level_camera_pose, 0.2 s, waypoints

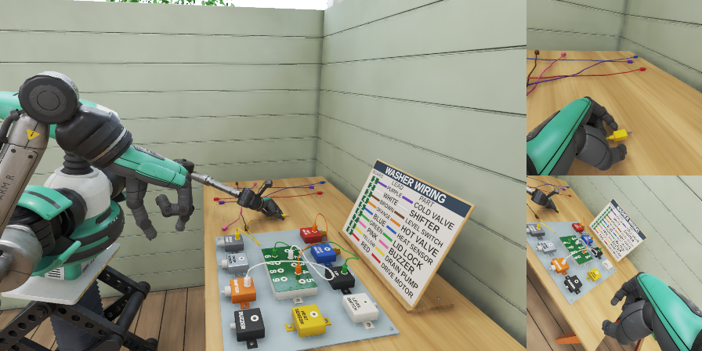R -146 216 407, 1 100 0, 84 -1 54, 15, tips 15 26 125, 15 68 125, 7 44 74, -10 40 66, -21 39 59. L 77 580 1194, 70 71 2, 2 0 -100, 15, tips 15 -26 124, 15 -68 126, 7 -44 74, -10 -40 66, -22 -39 59. Base. Camera 594, 0 32 95, 100 0 0
R463554352501600500584499554015t500500500i500500500m500500500r500500500l500500500 L519645548570571502502500400015t500500500i500500500m500500500r500500500l500500500 B500500500

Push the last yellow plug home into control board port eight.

Rl501500499 L519646548570571502502500400015t499500501l500500499
